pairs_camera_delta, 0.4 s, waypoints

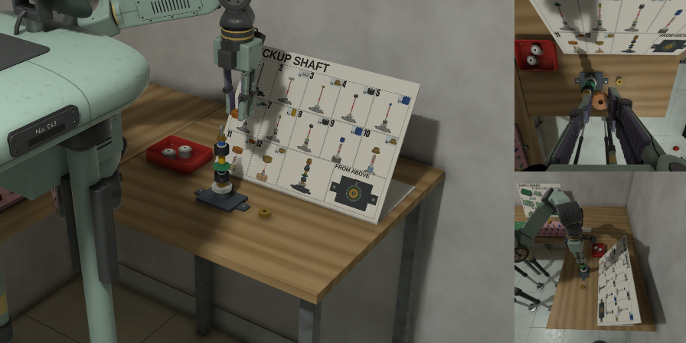R -38 -131 1743, 0 87 49, 83 27 -48, 25. Base. Camera 953, 1 -88 -48

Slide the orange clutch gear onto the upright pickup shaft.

position x=-35 y=+12 z=+13 rotation rx=-0.3 ry=-0.2 rz=+0.5 grip=-25 | base forward=+0 left=+0 turn_left=+0.0
